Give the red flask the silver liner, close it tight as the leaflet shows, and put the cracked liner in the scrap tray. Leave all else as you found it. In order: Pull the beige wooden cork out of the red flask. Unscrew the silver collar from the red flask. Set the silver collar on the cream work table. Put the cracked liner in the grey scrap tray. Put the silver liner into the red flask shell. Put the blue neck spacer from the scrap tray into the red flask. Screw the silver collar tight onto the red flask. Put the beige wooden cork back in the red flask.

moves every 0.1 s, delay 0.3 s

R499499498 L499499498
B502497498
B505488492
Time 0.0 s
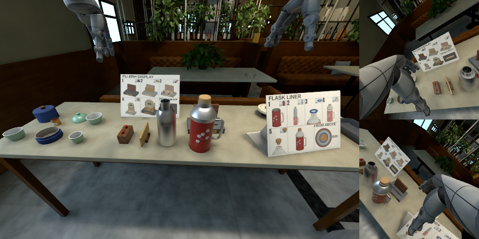C533 R576509364500600500474500596104t509490633i525612635m507613635r489613631e630516292 L438517368500600500526500404104t509510633i525388635m507387635r489387631e387505286

B510477483
B515465475
B520455468
B523447463
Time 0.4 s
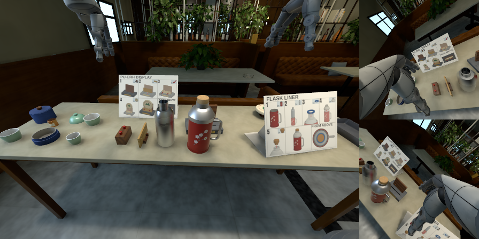C533 R576509364501600500474500597104t509490633i525612635m507613635r489613631e630517293 L438517368501600500526500404104t509510633i525388635m506387635r489387631e387505285

B525442459
B526439457
B526439457
B525441458
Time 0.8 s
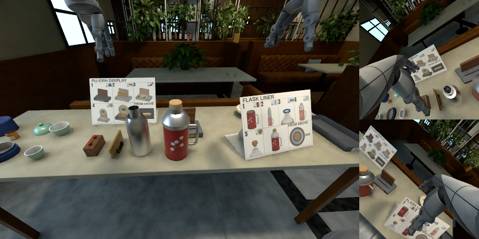C533 R576510364500600500474500597104t509490633i525612635m507613635r489613631e627516292 L438517368500600500526500404104t509510633i525388635m507387635r489387631e384505282

B523446462
B521453467
B517463473
B512474481
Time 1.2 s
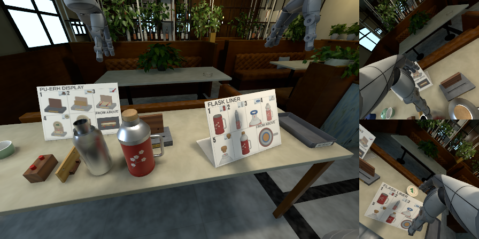C533 R576510364500600500474500597104t509490633i525612635m507613635r489613631e626516291 L438517368500600500526500404104t509510633i525388635m507387635r489387631e383505281

B506486490
hold
hold
hold
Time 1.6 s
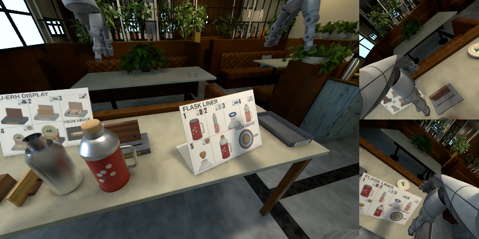C534 R575510363500600500474500596104t509490633i525612635m507613635r489613631e628516291 L437517367499600499526500404104t509510633i525388635m507387635r489387631e384505283

hold
hold
hold
hold
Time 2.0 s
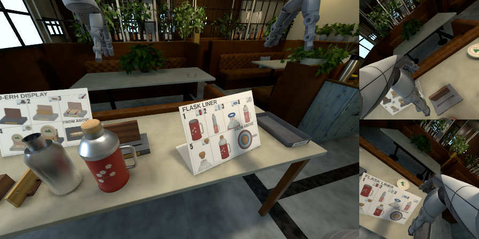C533 R576509364500600500474500596104t509490633i525612635m507613635r489613631e631516293 L438517368500600500526500404104t509510633i525388635m507387635r489387631e387505286

hold
R498498498
hold
hold
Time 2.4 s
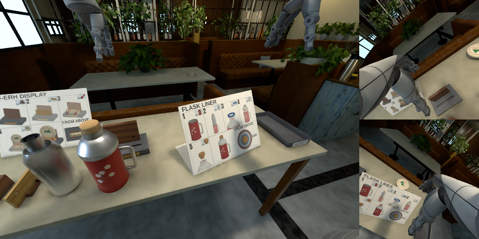C533 R576509364500600500474500597104t509490633i525612635m507613635r489613631e630516292 L438517368500600500526500404104t509510633i525388635m507387635r489387631e387505286

Lr500503500
Lr499526500
Li501500500r499558481
Lr500561454
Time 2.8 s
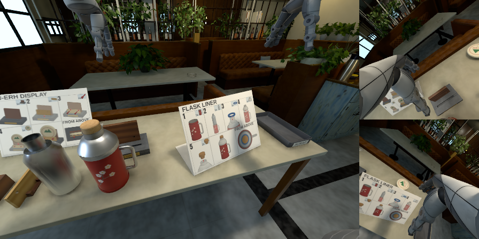C533 R576509364500600500474500597104t509490633i525612635m507613635r489613631e630516292 L438517368500600500526500404104t509510633i525388635m507387635r489387631e387505286

R499499498 Lr501536447
Lr502511466
hold
Lr501500493
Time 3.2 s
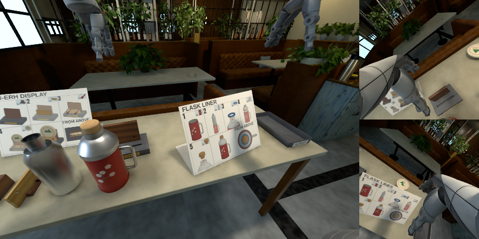C533 R576509364500600500474500597104t509490633i525612635m507613635r489613631e630516292 L438517368500600500526500404104t509510633i526388635m507387635r488453597e387505286

Lr500500495
Rr500498500
Rr499474500
Ri501500500r499442481
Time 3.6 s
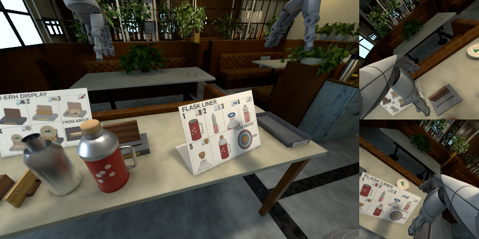C533 R576509364500600500474500597104t509490633i525612635m507613635r489613631e630516292 L438517368500600500526500404104t509510633i526388635m507387635r490456573e387505286

Rr500438454
Rr501464447
Rr502489466
hold
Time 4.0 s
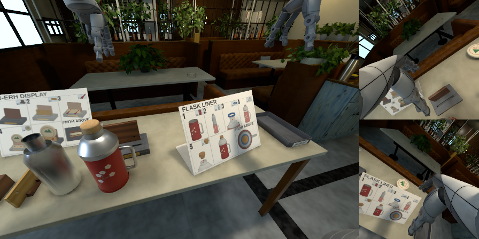C533 R576509364500600500474500597104t509490633i525612635m507613635r487565621e630516292 L438517368500600500526500404104t509510633i526388635m507387635r489457571e387505286

Rr501500493
L499498498t501496501i500503501m500502500
L499495497500502500500t501493501i500506501m500506500
L498493495500505500500t502490500i500509500m500509500
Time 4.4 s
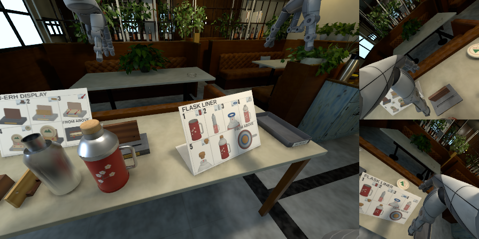C533 R576509364500600500474500597104t509490633i526612635m507613635r490543576e630516292 L438517368500600500526500404104t509510633i526388635m507387635r489457571e387505286

L496496488500510500500t502490500i500510500m500510500
L494502480500514500500t502490500i500509499m500510500
L492510475500517500500t501496500i500504500m500505500
L491517474500519499500t501497500i500504500m500505500
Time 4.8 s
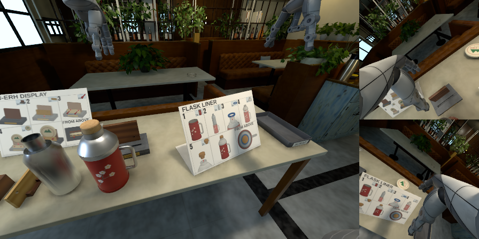C533 R576510364500600500474500597104t509490633i526612635m507613635r490544571e630516292 L438515367500600500522500402089t510501634i526397636m506395635r489457571e387504285

L492521474500520499500t500496500i500502500m500502500
L492522474500520499500t500489500i500505500m500505500r500499498
L492522475499520500500t500499500i500499500m500501500r500499500
L492522475499521500500t500503500i500499500r500500501
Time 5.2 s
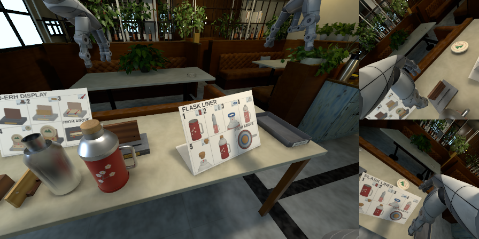C533 R576509364500600500474500596104t509490633i526612635m507613635r490544571e630516292 L435521358500600500497500400074t511494634i526404636m506403635r489457571e377509279

L493522475499521499500i500499500
L492523475499520499500e479517479
L492523475499520499500
L493523476499520499500
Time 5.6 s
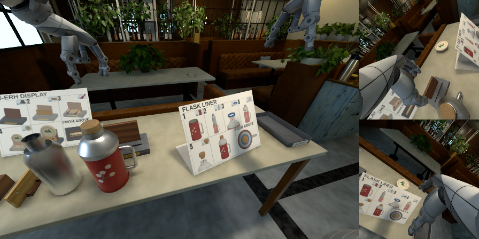C533 R576509364500600500474500597104t509490633i526612635m507613635r490544571e630516292 L432530348499600501468500405070t512491634i526405636m506405635r489456571e366517271

L494524478499520499500
L495524481500519500500
L496522486500516500500
L497519491499513500500
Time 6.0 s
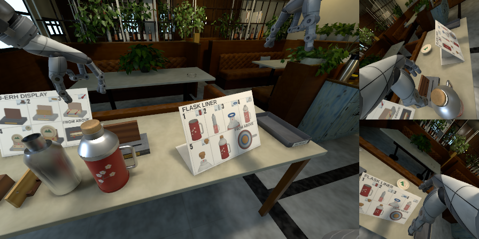C533 R576509364500600500474500596104t509490633i526612635m507613635r490544571e630516292 L430540338500600500443500418072t512492634i526405636m506405635r489457572e358524263

L498513495499509500500
L499508497499505499500
hold
L500500499500501500500
